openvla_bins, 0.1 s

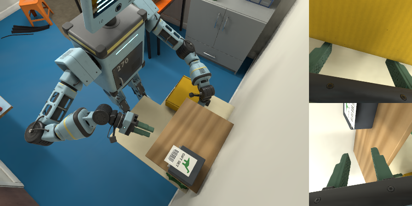R -23 125 756, 91 38 17, -37 56 74, 38. L 322 30 1235, 3 48 88, 50 -77 40, 96. Base. Camera 1936, -3 -46 -89

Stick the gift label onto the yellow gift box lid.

129 132 120 137 135 135 87 128 128 128 128 128 128 222 128 128 128
